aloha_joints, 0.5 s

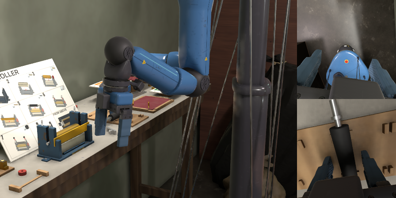R joints 10 -6 96 0 -90 101, 393 -273 28, 0 0 -100, -93 37 0, 56. L joints 52 -8 128 1 -112 -6, 277 457 196, 10 10 -99, 71 -70 0, 94. Torso joints 828. Camera 38 1598 624, 12 -96 -27, -99 -12 0
[0.900, -0.134, 2.235, 0.021, -1.963, -0.102, 1.00, 0.182, -0.098, 1.669, -0.001, -1.575, 1.764, 0.60, 0.828]

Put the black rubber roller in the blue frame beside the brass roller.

[0.900, -0.134, 2.235, 0.021, -1.963, -0.102, 1.00, 0.181, -0.097, 1.664, -0.001, -1.570, 1.764, 0.20, 0.828]
